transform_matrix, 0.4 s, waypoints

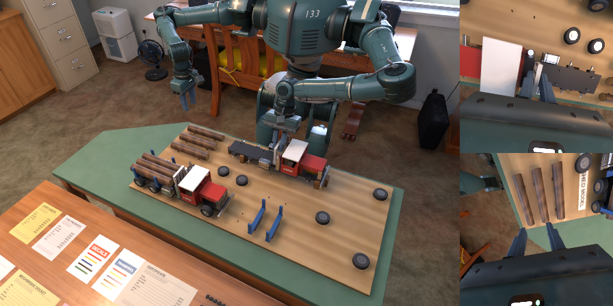R 374 -299 188, 0 0 -100, 100 0 0, 40. L 381 71 120, 26 0 -96, 0 -100 0, 14. Base. Camera 1116 342 845, -61 -39 -69, -49 87 -6
right matrix: -0.004 1.000 -0.003 0.374 1.000 0.004 0.000 -0.299 0.000 -0.003 -1.000 0.188; gripper: 0.040
left matrix: 0.965 0.003 0.264 0.381 0.003 -1.000 0.000 0.071 0.264 0.001 -0.965 0.120; gripper: 0.014
base: 0.000 0.000 0.000

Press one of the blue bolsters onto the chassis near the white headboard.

right matrix: -0.003 1.000 -0.001 0.375 1.000 0.003 0.002 -0.299 0.002 -0.001 -1.000 0.188
left matrix: 0.966 -0.004 0.258 0.377 -0.004 -1.000 0.002 0.071 0.258 -0.003 -0.966 0.137
